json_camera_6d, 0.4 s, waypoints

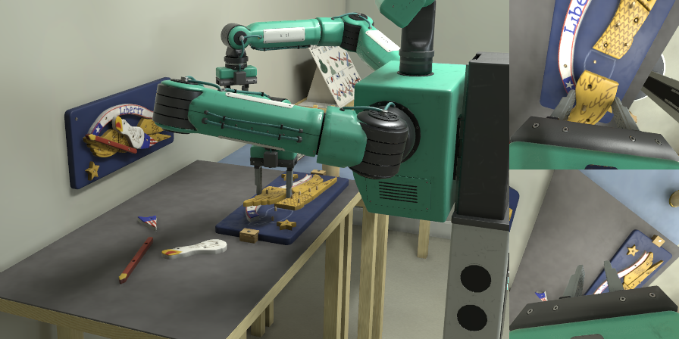R -52 -178 2140, 1 95 30, 95 -10 30, 36. L 49 56 1862, 1 95 30, 97 6 -24, 65. Base. Camera 715, 0 -95 -31
{"right": {"position": [-0.052, -0.178, 2.140], "rotation": [-0.320, -0.284, 0.904, 0.947, -0.103, 0.303], "gripper": 0.036}, "left": {"position": [0.049, 0.056, 1.862], "rotation": [0.249, -0.290, 0.924, 0.968, 0.065, -0.241], "gripper": 0.065}, "base": [0.000, 0.000, 0.000]}

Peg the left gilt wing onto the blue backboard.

{"right": {"position": [-0.052, -0.178, 2.140], "rotation": [-0.320, -0.284, 0.904, 0.947, -0.104, 0.303], "gripper": 0.036}, "left": {"position": [0.061, 0.083, 1.902], "rotation": [0.249, -0.298, 0.922, 0.969, 0.067, -0.240], "gripper": 0.055}, "base": [0.000, 0.000, 0.000]}
